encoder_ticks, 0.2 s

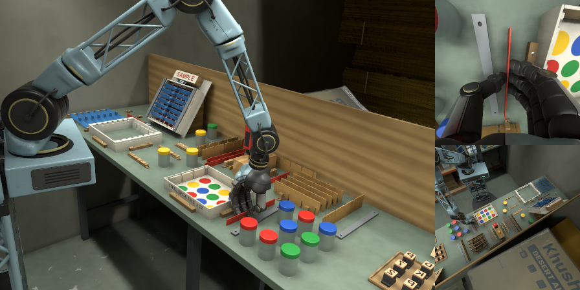R joints 21 46 3 108 10 30 -129, 647 -166 28, -3 13 -99, -20 97 14, 0, tips 0 -12 175, 30 9 178, 0 10 178, -30 10 178. Torso joints 594. Base. Camera 17 -1020 672, 47 80 -37, 87 -48 6
2286,2572,2078,3280,2156,2390,577,0,0,-12,175,30,9,178,0,10,178,-30,10,178,594,0,0,2048

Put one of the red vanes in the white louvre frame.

2286,2553,2079,3286,2154,2403,581,0,0,1,170,30,3,175,0,3,175,-30,3,175,594,0,0,2048
